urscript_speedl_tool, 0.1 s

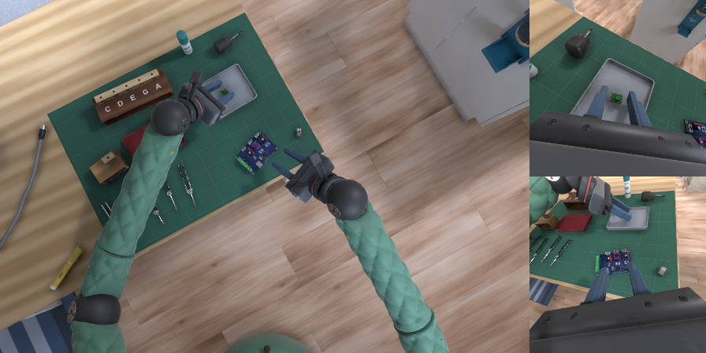R 40 1006 164, -63 58 51, 63 0 78, 35. L -115 1065 359, 51 67 54, 73 0 -68, 35. Camera 1091, -1 99 12, 100 1 0

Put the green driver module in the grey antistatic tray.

speedl(in_tool([0.000, 0.000, 0.000, 0.00, 0.00, 0.00]), a=5) # right
rq_move(174) # right
speedl(in_tool([0.060, -0.003, -0.091, 0.00, 0.00, 0.00]), a=5) # left
rq_move(173) # left
